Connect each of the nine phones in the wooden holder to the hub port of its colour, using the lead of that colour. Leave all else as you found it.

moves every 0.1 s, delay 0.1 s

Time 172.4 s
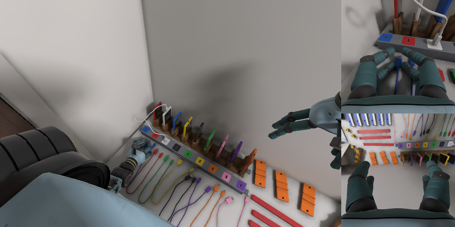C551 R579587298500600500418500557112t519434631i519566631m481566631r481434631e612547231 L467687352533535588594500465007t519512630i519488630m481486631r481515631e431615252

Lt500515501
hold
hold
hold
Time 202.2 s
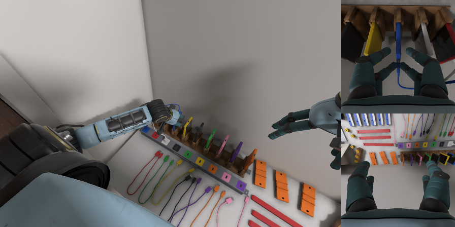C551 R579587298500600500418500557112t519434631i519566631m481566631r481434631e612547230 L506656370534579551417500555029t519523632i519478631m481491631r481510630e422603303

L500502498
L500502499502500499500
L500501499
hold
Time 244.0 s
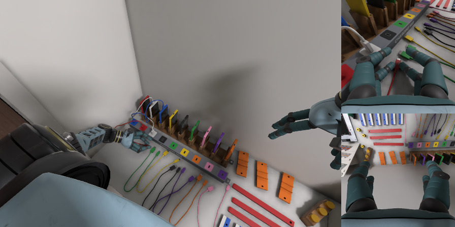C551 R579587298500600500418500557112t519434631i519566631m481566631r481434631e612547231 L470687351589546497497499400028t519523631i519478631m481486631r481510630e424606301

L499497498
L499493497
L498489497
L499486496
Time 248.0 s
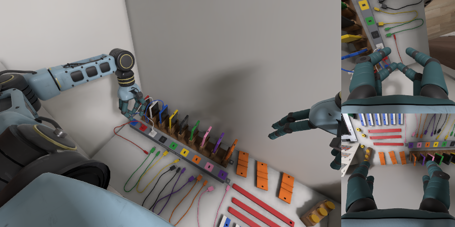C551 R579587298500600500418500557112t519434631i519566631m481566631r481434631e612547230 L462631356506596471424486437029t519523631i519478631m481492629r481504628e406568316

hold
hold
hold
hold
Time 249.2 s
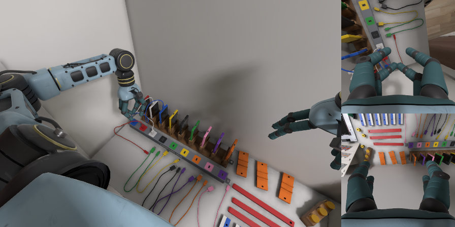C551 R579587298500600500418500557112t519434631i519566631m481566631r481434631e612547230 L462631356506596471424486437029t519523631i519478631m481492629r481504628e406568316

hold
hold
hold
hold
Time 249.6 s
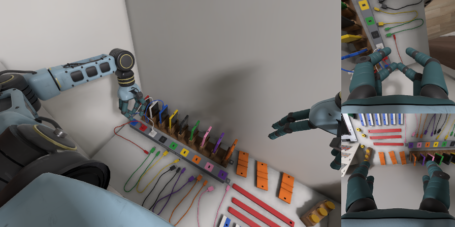C551 R579587298500600500418500557112t519434631i519566631m481566631r481434631e612547230 L462631356506596471424486437029t519523631i519478631m481492629r481504628e406568316

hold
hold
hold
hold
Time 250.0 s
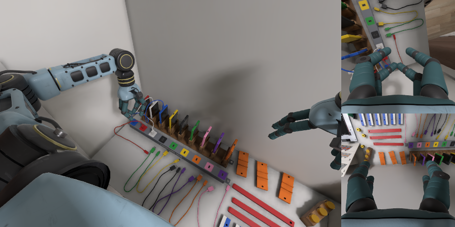C551 R579587298500600500418500557112t519434631i519566631m481566631r481434631e612547230 L462631356506596471424486437029t519523631i519478631m481492629r481504628e406568316

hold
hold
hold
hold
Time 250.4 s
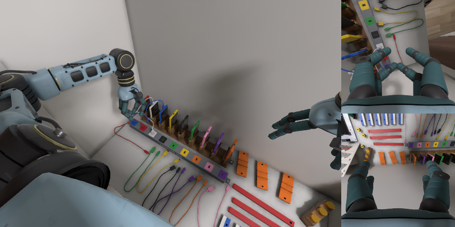C551 R579587298500600500418500557112t519434631i519566631m481566631r481434631e612547230 L462631356506596471424486437029t519523631i519478631m481492629r481504628e406568316

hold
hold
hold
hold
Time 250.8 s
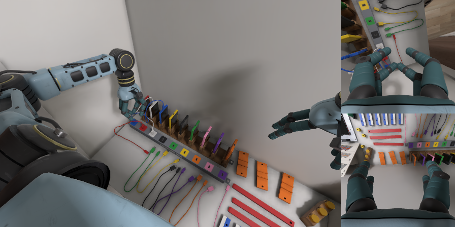C551 R579587298500600500418500557112t519434631i519566631m481566631r481434631e612547230 L462631356506596471424486437029t519523631i519478631m481492629r481504628e406568316

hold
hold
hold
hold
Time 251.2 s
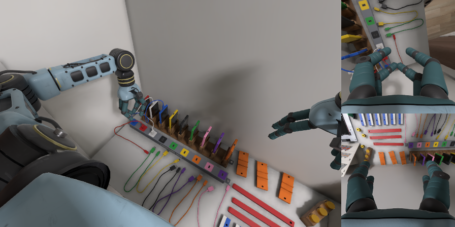C551 R579587298500600500418500557112t519434631i519566631m481566631r481434631e612547230 L462631356506596471424486437029t519523631i519478631m481492629r481504628e406568316

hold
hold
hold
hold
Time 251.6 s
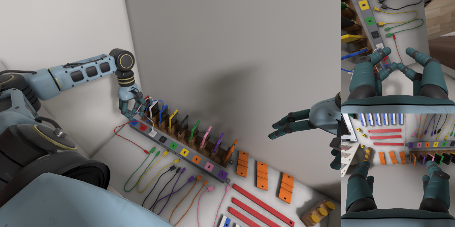C551 R579587298500600500418500557112t519434631i519566631m481566631r481434631e612547230 L462631356506596471424486437029t519523631i519478631m481492629r481504628e406568316

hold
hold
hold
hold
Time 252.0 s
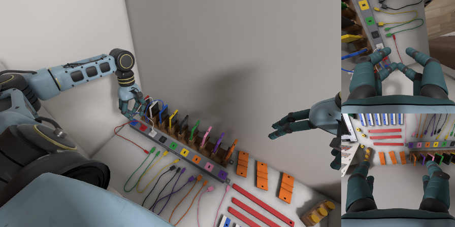C551 R579587298500600500418500557112t519434631i519566631m481566631r481434631e612547230 L462631356506596471424486437029t519523631i519478631m481492629r481504628e406568316

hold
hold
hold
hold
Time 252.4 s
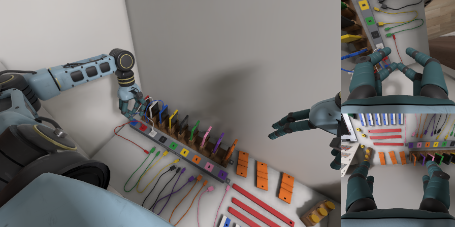C551 R579587298500600500418500557112t519434631i519566631m481566631r481434631e612547230 L462631356506596471424486437029t519523631i519478631m481492629r481504628e406568316

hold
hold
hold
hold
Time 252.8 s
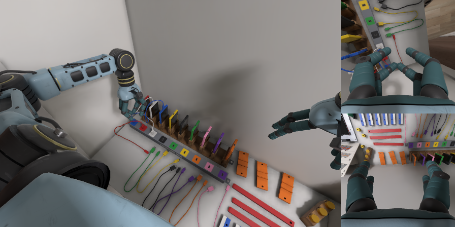C551 R579587298500600500418500557112t519434631i519566631m481566631r481434631e612547230 L462631356506596471424486437029t519523631i519478631m481492629r481504628e406568316

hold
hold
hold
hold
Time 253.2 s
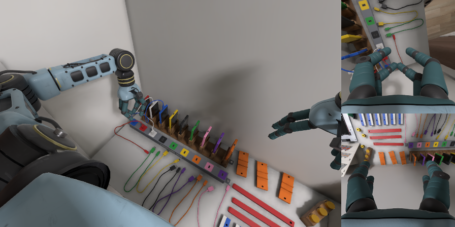C551 R579587298500600500418500557112t519434631i519566631m481566631r481434631e612547230 L462631356506596471424486437029t519523631i519478631m481492629r481504628e406568316

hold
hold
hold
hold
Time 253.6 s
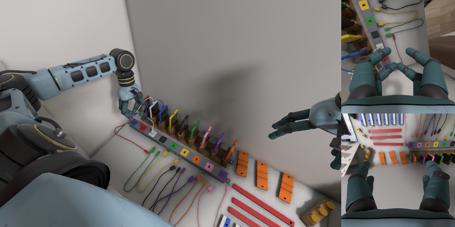C551 R579587298500600500418500557112t519434631i519566631m481566631r481434631e612547230 L462631356506596471424486437029t519523631i519478631m481492629r481504628e406568316

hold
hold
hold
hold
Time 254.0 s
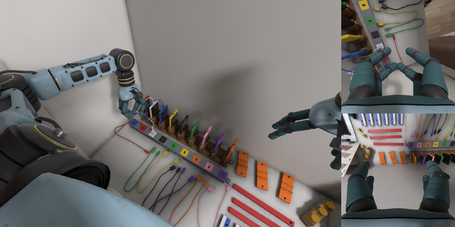C551 R579587298500600500418500557112t519434631i519566631m481566631r481434631e612547230 L462631356506596471424486437029t519523631i519478631m481492629r481504628e406568316

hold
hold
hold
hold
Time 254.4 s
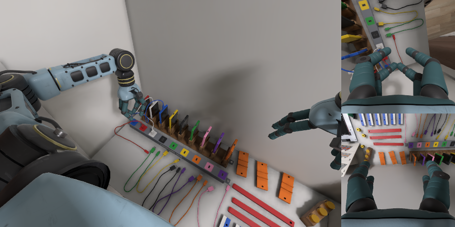C551 R579587298500600500418500557112t519434631i519566631m481566631r481434631e612547230 L462631356506596471424486437029t519523631i519478631m481492629r481504628e406568316

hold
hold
L501507496498496498500t500496500i500503500m500491502r500508502
L502515494495491495500m500489502r500515503
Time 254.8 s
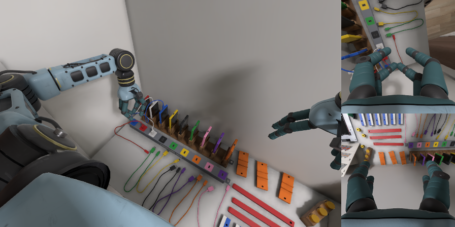C551 R579587298500600500418500557112t519434631i519566631m481566631r481434631e612547230 L462631356507595471424486436028t519522631i519478631m481491629r481505628e406568316

L503526490492486490500m500490502
L503534488490482487500
L503542486489478483500
L503547485489476481500
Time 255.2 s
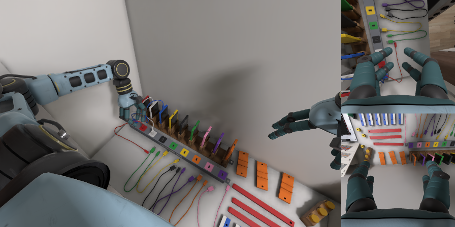C551 R579587298500600500418500557112t519434631i519566631m481566631r481434631e612547230 L464643352527589463437487424022t519519631i519481631m481482631r481518631e405570314

L503550484491476478500
L503553485493476477500
L503556485495477475500
L503558485496478475500
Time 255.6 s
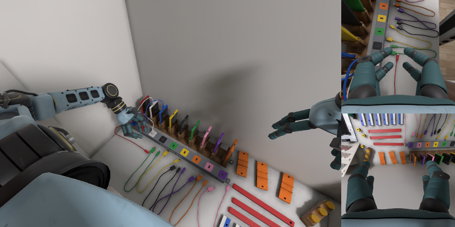C551 R579587298500600500418500557112t519434631i519566631m481566631r481434631e612547230 L466661348560572467458493409022t519519631i519481631m481481631r481519631e404580308

L503554486498482478500
L503547489499486481500
L504536491500490486500
L504526493501493490500
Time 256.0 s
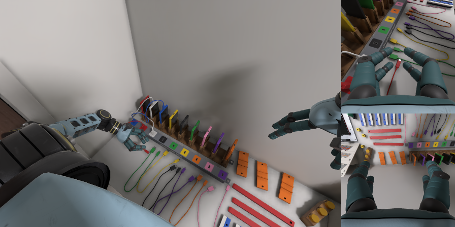C551 R579587298500600500418500558112t519434631i519566631m481566631r481434631e613547230 L467678344582553478475498403022t519519631i519481631m481481631r481519631e412597300

L503515495
hold
L500501499500500500500
hold
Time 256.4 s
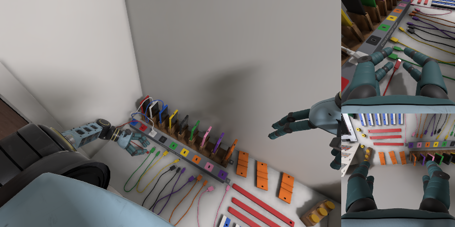C551 R579587298500600500418500557112t519434631i519566631m481566631r481434631e612547230 L468682344585550481478500402022t519519631i519481631m481481631r481519631e415601299

hold
hold
L503500499i500502499
L504502499t500497499i500507498m500506499r500495499
L505506499500500499500t500501500i500501500m500500501r500501500
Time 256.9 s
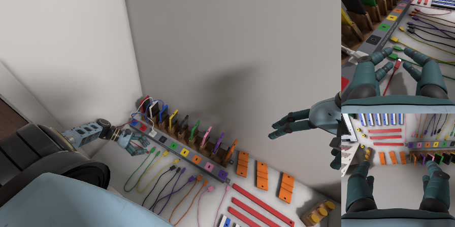C551 R579587298500600500418500557112t519434631i519566631m481566631r481434631e612547230 L468682344585550481478500402021t519519631i519481631m481481631r481519631e416601299

L506508500t500497499i500505499m500505499r500496499
L504509500t500500501i500497501m500498501r500501501
L503509499
L501507498t500501501i500497501
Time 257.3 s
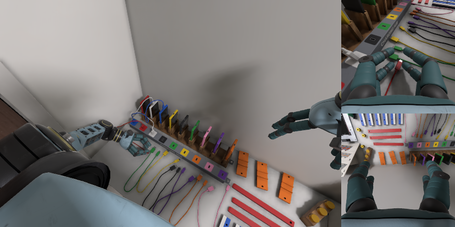C551 R579587298500600500418500557112t519434631i519566631m481566631r481434631e612547230 L470685344585549481478500402017t519517631i519484631m481484631r481517631e421604301

L501505498
L500502499500500500500m500499500
hold
hold
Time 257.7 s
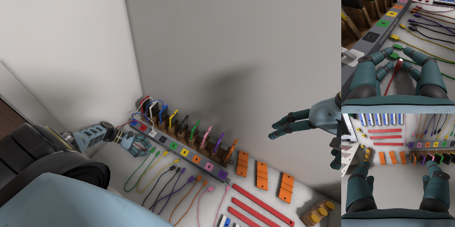C551 R579587298500600500418500557112t519434631i519566631m481566631r481434631e612547230 L470687344585549481478500402019t519518631i519482631m481483631r481518631e423605302

hold
Lt500494500i500506500m500505500r500494500
hold
Lm500505500
Lt500497499i500505498m500505498r500495498
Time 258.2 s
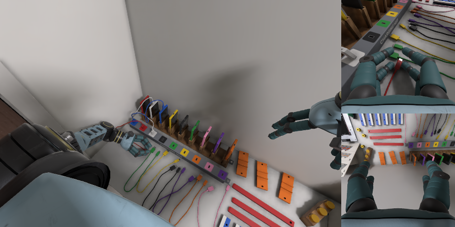C551 R579587298500600500418500557112t519434631i519566631m481566631r481434631e612547230 L470687344585549481478500402010t519513631i519486631m481485632r481514631e423605302

Lt500494497i500510495m500511495r500490495
Lt500499500i500501500m500504499r500498499
L499499498500499500500m500504500r500498500
L497499499500496499500
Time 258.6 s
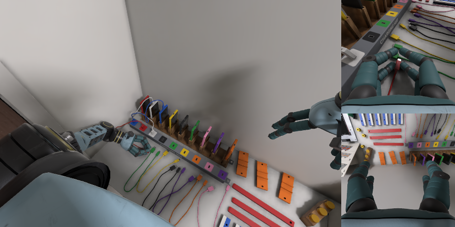C551 R579587298500600500418500557112t519434631i519566631m481566631r481434631e612547230 L470687344585549481478499402001t519509630i519492629m481487631r481513631e423605301

L495499499500492498500m500504500r500497500
L492499500500486497500
L490499501500482496500m500504499r500496499
L488498502500478496500r500495499
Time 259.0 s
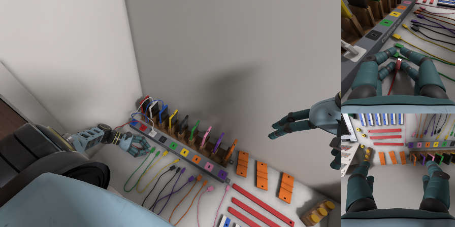C551 R579587298500600500418500557112t519434631i519566631m481566631r481434631e612547230 L468687344588547491490500401005t519511631i519489631m481487632r481514632e418605296

L488498504500476495500m500505499
L489499505501476495500r500494498
L489500507501475495500m500505498
L490500508502475495500e501510467
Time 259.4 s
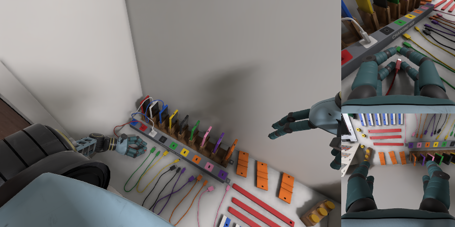C551 R579587298500600500418500558112t519434631i519566631m481566631r481434631e612547231 L464687347590542516518499402005t519511631i519489631m481488632r481513632e415606286

L491500509502475495500r500494498e506512466
L493500511502475496500m500505498r500493497e513514466
L496500513502475496500m500505498
L499501515503477497500
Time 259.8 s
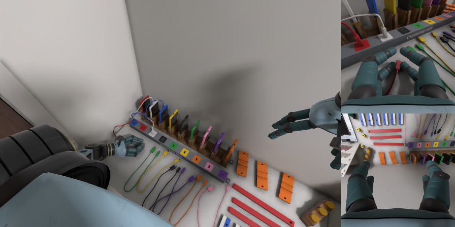C551 R579587298500600500418500557112t519434631i519566631m481566631r481434631e612547231 L461687352583536543547499411005t519511631i519489631m481488632r481513632e418611275

L502501515503481497500r500493497
L504500513502486498500m500506497
L504500510501490498500r500492497
L503500506501494499500
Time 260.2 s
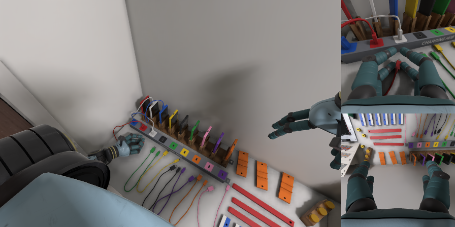C551 R579587298500600500418500557112t519434631i519566631m481566631r481434631e612547231 L461687357572533561565500424005t519511631i519489631m481488631r481512631e423614271

hold
Lm500507498
hold
Lr500491497
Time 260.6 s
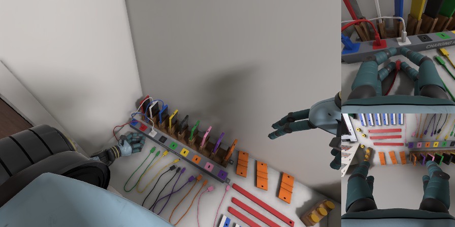C551 R579587298500600500418500557112t519434631i519566631m481566631r481434631e612547231 L461687359570532564567500426005t519511631i519489631m481488631r481512631e424614271

Lr500491496
hold
Lt500506500i500494500m500502498r500497497
Lm500501498r500498497
